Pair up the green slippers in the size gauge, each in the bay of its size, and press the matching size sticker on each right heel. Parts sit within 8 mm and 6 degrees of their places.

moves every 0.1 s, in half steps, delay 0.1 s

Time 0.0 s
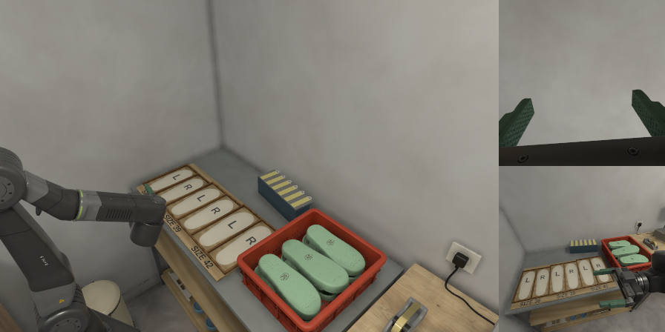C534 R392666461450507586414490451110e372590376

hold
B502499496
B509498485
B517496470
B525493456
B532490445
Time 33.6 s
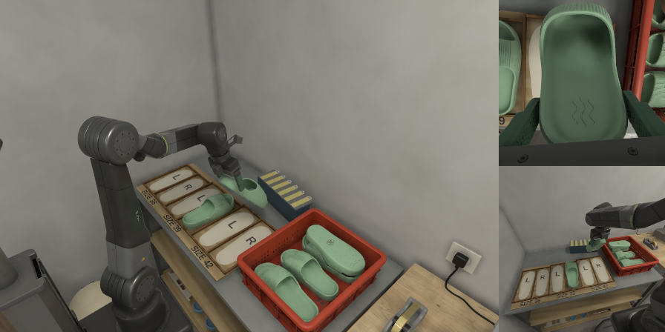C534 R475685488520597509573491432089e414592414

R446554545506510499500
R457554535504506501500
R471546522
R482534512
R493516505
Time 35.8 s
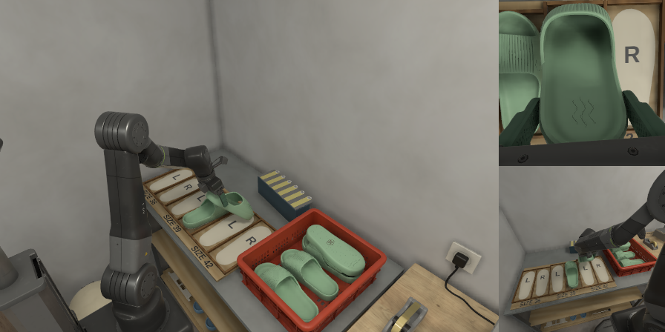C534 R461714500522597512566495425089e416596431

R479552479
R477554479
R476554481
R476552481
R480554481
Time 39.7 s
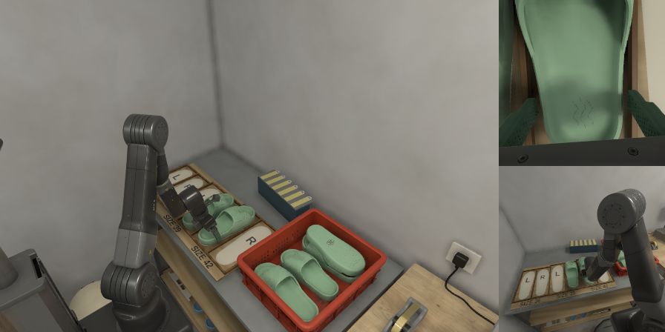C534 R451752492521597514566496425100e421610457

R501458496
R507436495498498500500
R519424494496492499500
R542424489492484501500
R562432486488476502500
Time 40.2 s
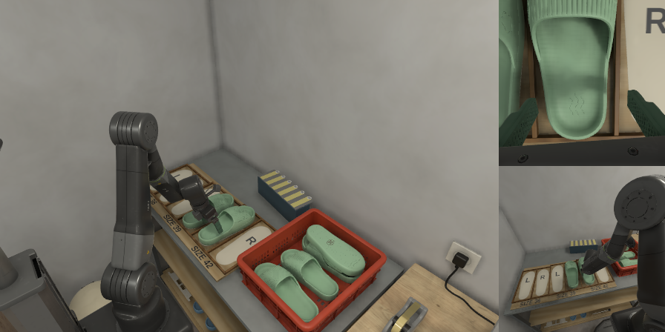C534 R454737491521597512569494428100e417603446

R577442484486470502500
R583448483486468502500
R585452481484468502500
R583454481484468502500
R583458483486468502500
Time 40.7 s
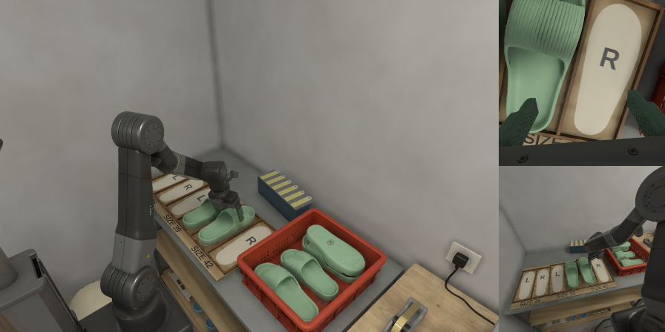C534 R475723487516599505587488451100e424599435

R583464483486468500500
R583470481484468500500
R583476481484468502500
R583482481486468502500
R581484483486468500497
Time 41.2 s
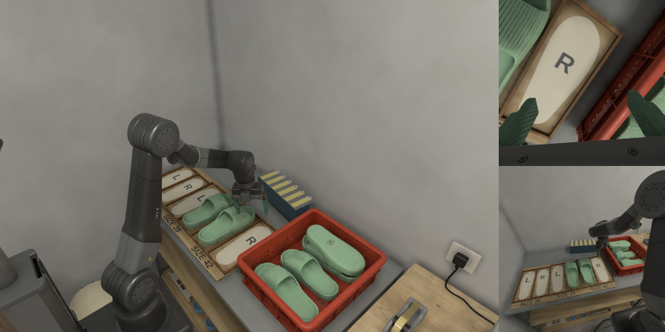C534 R498714482513599496597486481100e433601435

R581490481486468500500
R581494481486468502500
R581498481486468502500
R581500483486468500500
R581502483486468500500
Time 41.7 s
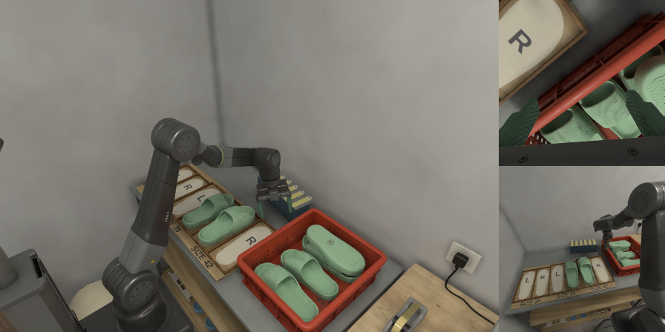C534 R520713477514598487598488513097e446607439

R581504483486468502500
R581504481486468502500
R581504481486468500500
R581502483486468500500
R579504482486468500497
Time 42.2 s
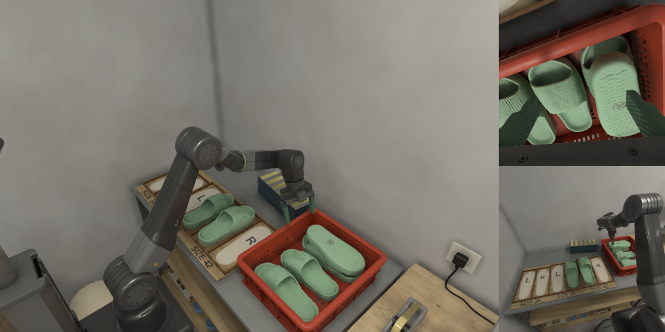C534 R542714472517596478590494544097e460617443

R575508482488470500500
R565514482490474501500
R542520485494484499500
R519524490496494499500
R507514493
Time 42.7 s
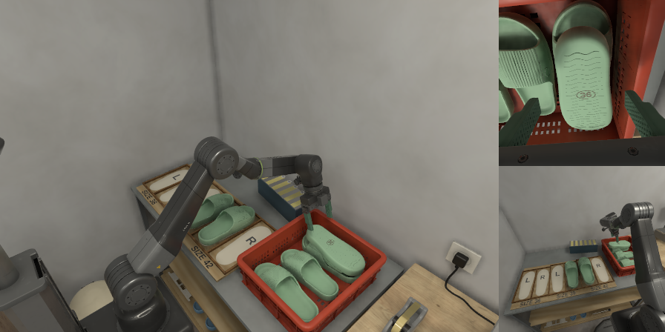C534 R559718468521594474578500562094e471627445

hold
hold
hold
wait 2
R496498501
hold
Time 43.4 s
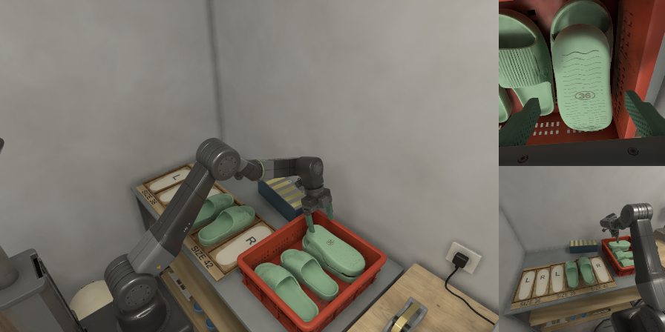C534 R560719468521594473578500562094e472628445

hold
hold
R496518501
R496538503502498498500
R497548504
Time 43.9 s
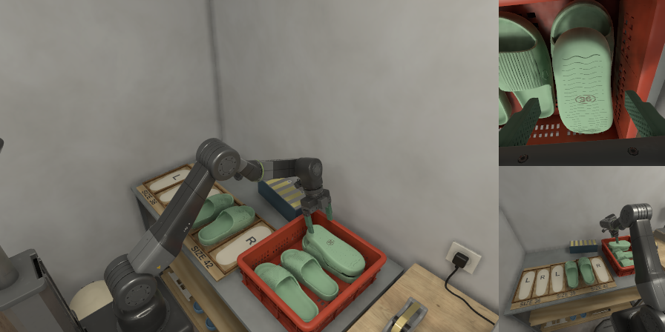C534 R559722468521594473578500562094e472628446

R498546500
R501540496
R503534494
R505528493502500500500
R505520493
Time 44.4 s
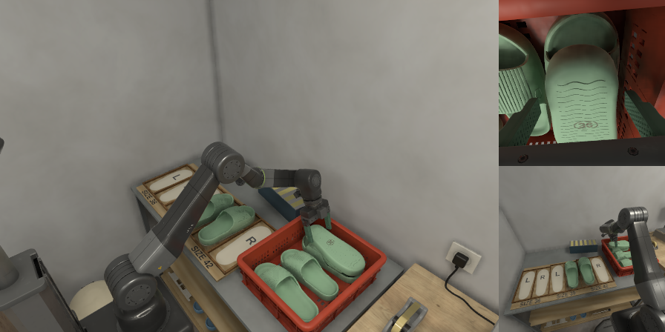C534 R560733468522594474578499563094e475633448

R501510494
hold
hold
R498498500500500500497
R498498500500500500496
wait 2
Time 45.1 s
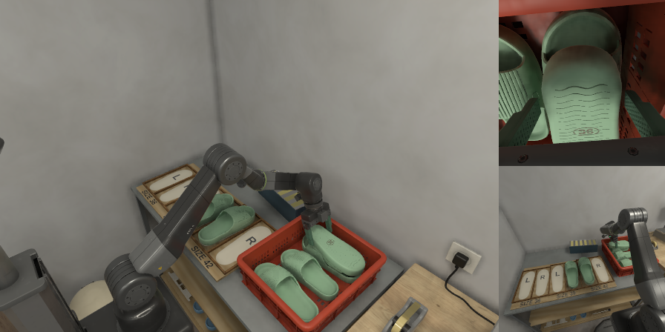C534 R560736467522594475578499563094e476634448

hold
R498498500500500498497
hold
R498498500500500500497
hold
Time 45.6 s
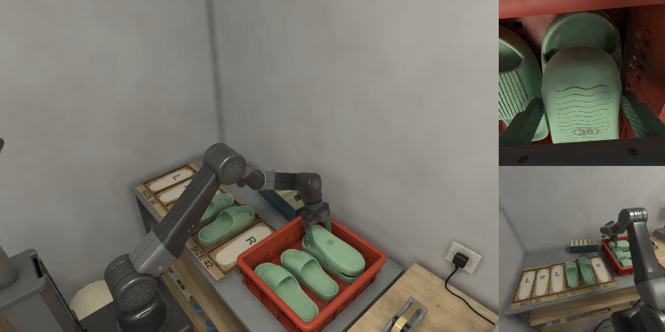C534 R560736467522594475578498563086e476634448

hold
R500498498500500500497
hold
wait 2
R501476496496500497500
R503452492491500495500
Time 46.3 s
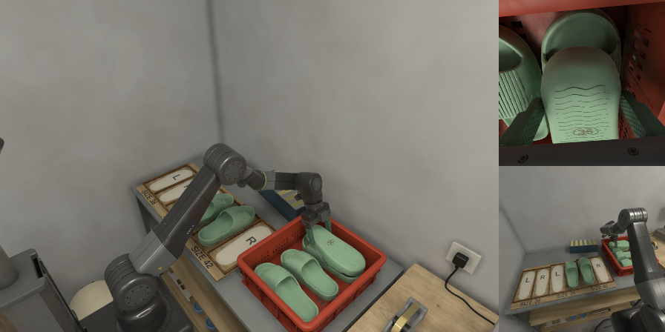C534 R560736467522594475578499563085e476634448

R506438489491500493500
R510438485493500493500
R515434478495500495500
R520434472496500497500
R525434467
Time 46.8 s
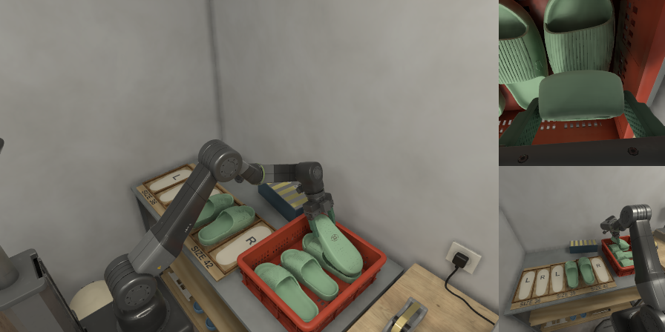C534 R563721464526591468578499563085e473629445

R527440463
R532444460502500502500
R534450456504500503500
R537456452504500503500
R539460451502500502500
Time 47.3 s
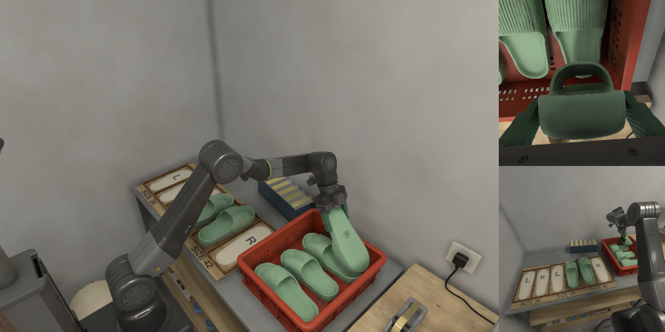C534 R571706454525592469578500563085e475626438

R541466449502500502500
R542472445
R544476443
R544480443500500498496
R542480443500500500508
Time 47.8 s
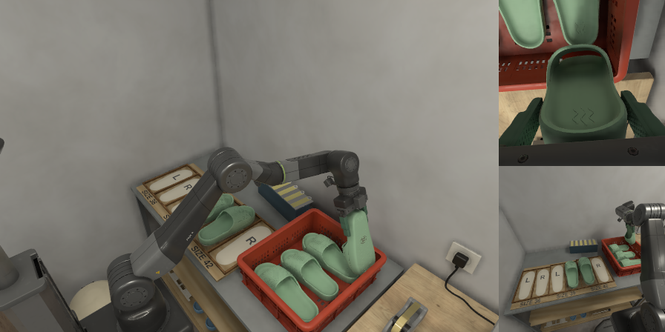C534 R583697439524593471578500563085e481629432

R538472443
R527464447
R518454452
R508446457498500498500
R501446462
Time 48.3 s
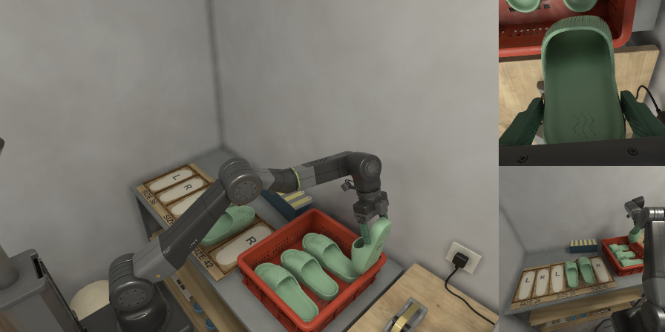C534 R592689425523593471577500563085e488633425

R498452469
R497464479
R495480489
hold
hold
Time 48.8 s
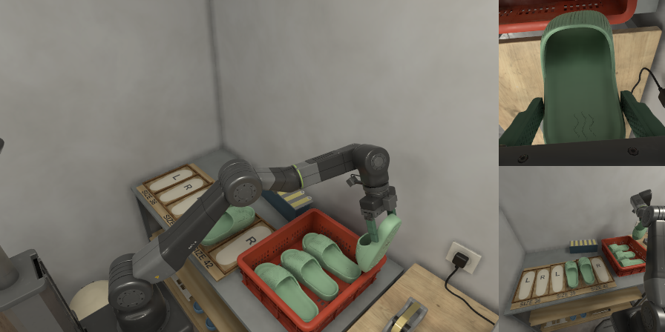C534 R592679418524593471578500563085e487632422

hold
R476498517504504501504
R453498536508510499500
R428498553508514497500
R417500564510518499500
R410500569512518500500
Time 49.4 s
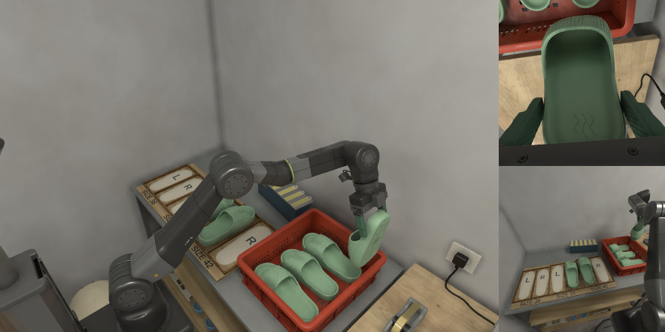C534 R584680424523594473581496558085e480624423

R410500569514518500500
R410500569514520500500
R410500569512520500500
R410500569512520500500
R410500569512518500500
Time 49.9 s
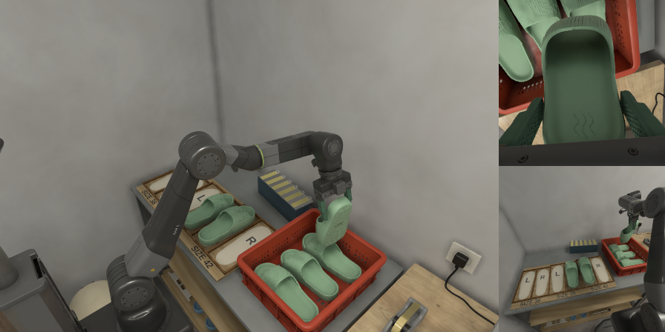C534 R561680443520596481590490542084e463611426

R410500569512518500500
R410500569514520500500
R412500569514520500500
R412500567512518500500
R412502567512518500500
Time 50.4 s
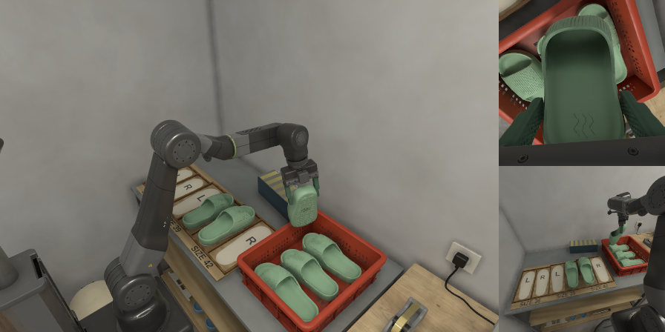C534 R537681462518598489596485523084e447603427

R412502567512518500500
R410502567512518500500
R410502569514518500500
R412504567514518500500
R414506567512518500500
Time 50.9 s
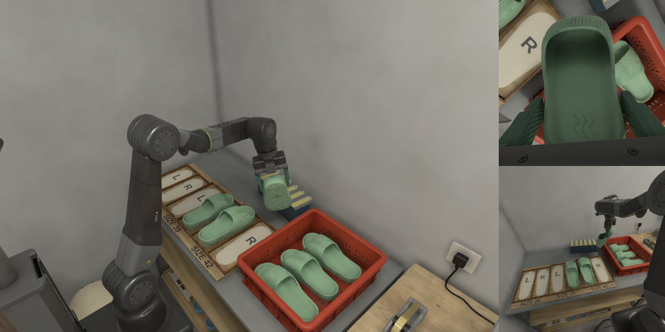C534 R514682481518598497598482504084e434599428

R412508567512518500500
R412508567512516500500
R413508565512516500500
R413512565512516500500
R415512565512516500500
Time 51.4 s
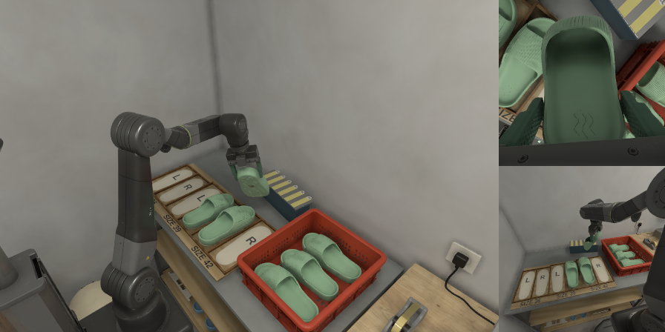C534 R491685500519598504597482486084e425597430

R415512565510516499500
R415512565510516499500
R415512565512516500500
R415512565512514500500
R415512565512514500500
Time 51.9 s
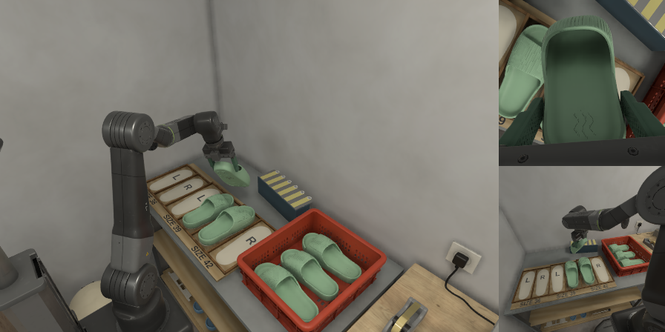C534 R468689519521597510593483469084e417598436

R415514565512516500500
R415512563512516500500
R415512563512516500500
R415512563512516500500
R415512565510516499500
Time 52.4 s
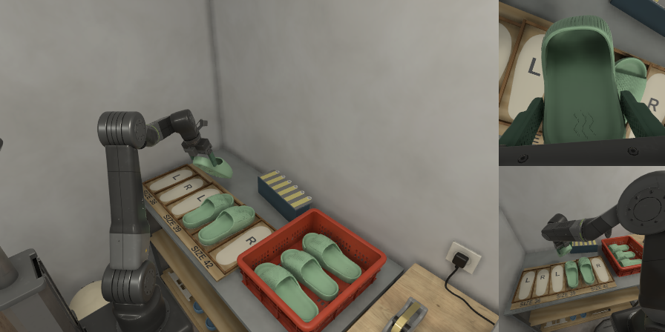C534 R445692537524595517587486454084e409602445

R415512565512516500500
R417512564512516498500
R417510562512514500500
R415510563512514500500
R415512565512516500500
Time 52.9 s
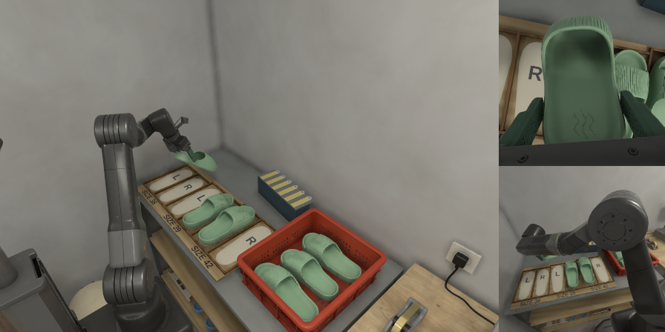C534 R422696556529593522579490440084e399609457

R415512563512516500500
R417512564512516500500
R417512564512516498500
R417514564512514498500
R419518562510514499500
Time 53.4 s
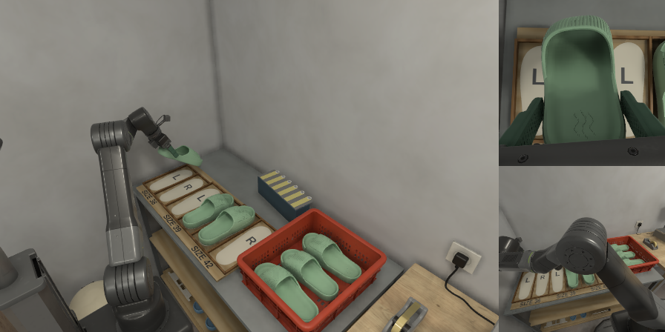C534 R400700574534590526569496427084e387622471

R424526558510512499500
R437540548508508499500
R451546536506506501500
R469542522
R482532514
